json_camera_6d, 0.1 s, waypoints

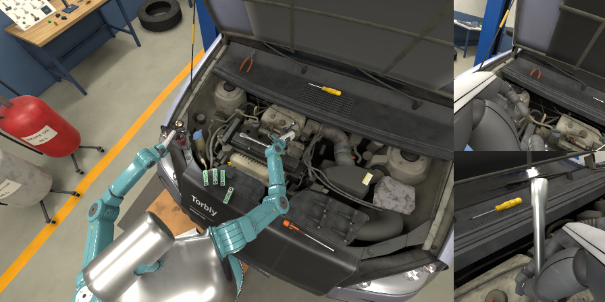R 341 -131 1256, 0 -53 85, 98 -17 -10, 0, tips 12 40 125, 19 47 124, 6 45 61. L -165 -53 998, 91 7 42, 12 90 -42, 18, tips 18 -24 107, 17 -70 108, 7 -43 74. Base. Camera 2006, -7 -48 -88
{"right": {"position": [0.341, -0.131, 1.256], "rotation": [-0.201, -0.832, -0.518, 0.980, -0.173, -0.102], "gripper": 0.000, "thumb": [0.012, 0.040, 0.125], "index": [0.019, 0.047, 0.124], "middle": [0.006, 0.045, 0.061]}, "left": {"position": [-0.165, -0.053, 0.998], "rotation": [0.403, -0.434, -0.806, 0.124, 0.898, -0.422], "gripper": 0.018, "thumb": [0.018, -0.024, 0.107], "index": [0.017, -0.070, 0.108], "middle": [0.007, -0.043, 0.074]}, "base": [0.000, 0.000, 0.000]}

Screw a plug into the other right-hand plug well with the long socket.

{"right": {"position": [0.328, -0.104, 1.240], "rotation": [-0.235, -0.789, -0.567, 0.972, -0.197, -0.129], "gripper": 0.001, "thumb": [0.014, 0.054, 0.120], "index": [0.019, 0.038, 0.121], "middle": [0.006, 0.045, 0.063]}, "left": {"position": [-0.166, -0.052, 0.997], "rotation": [0.397, -0.436, -0.808, 0.135, 0.898, -0.419], "gripper": 0.018, "thumb": [0.017, -0.024, 0.107], "index": [0.017, -0.069, 0.108], "middle": [0.007, -0.044, 0.073]}, "base": [0.000, 0.000, 0.001]}
